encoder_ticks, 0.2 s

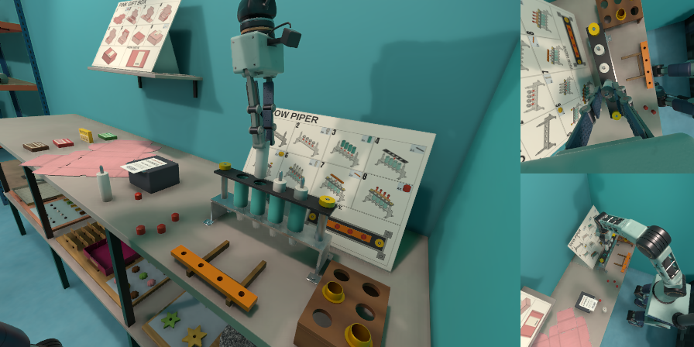R joints -10 29 -37 98 10 54 61, 497 -206 1049, 0 -17 -99, -100 1 0, 25. Torso joints 398. Base. Camera 89 -453 1165, 79 48 -39, 54 -83 8
1940,2376,1624,3167,2159,2666,2746,25,398,0,0,2048

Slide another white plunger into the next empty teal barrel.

1939,2378,1624,3173,2161,2656,2750,15,398,0,0,2048
